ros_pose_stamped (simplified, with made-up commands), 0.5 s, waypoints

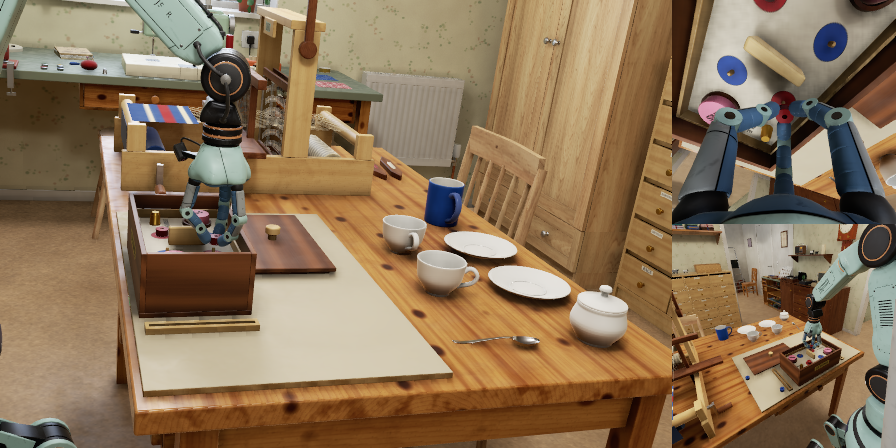R 349 -110 102, 0 0 -100, 100 -8 0, 15, tips 0 -14 145, 14 8 145, -14 8 145. Base. Camera -51 -1200 524, 47 83 -31, 88 -45 12
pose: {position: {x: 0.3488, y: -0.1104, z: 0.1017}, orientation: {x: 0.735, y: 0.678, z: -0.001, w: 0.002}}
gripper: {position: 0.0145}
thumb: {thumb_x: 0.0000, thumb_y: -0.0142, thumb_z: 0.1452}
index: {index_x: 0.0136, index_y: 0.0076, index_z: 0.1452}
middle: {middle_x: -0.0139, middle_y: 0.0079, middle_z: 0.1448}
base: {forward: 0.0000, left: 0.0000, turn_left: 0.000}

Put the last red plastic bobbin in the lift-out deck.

pose: {position: {x: 0.3461, y: -0.1089, z: 0.0971}, orientation: {x: 0.732, y: 0.681, z: -0.004, w: -0.008}}
gripper: {position: 0.0002}
thumb: {thumb_x: 0.0000, thumb_y: 0.0013, thumb_z: 0.1366}
index: {index_x: -0.0081, index_y: -0.0037, index_z: 0.1312}
middle: {middle_x: 0.0060, middle_y: -0.0024, middle_z: 0.1319}
base: {forward: -0.0001, left: 0.0000, turn_left: 0.000}
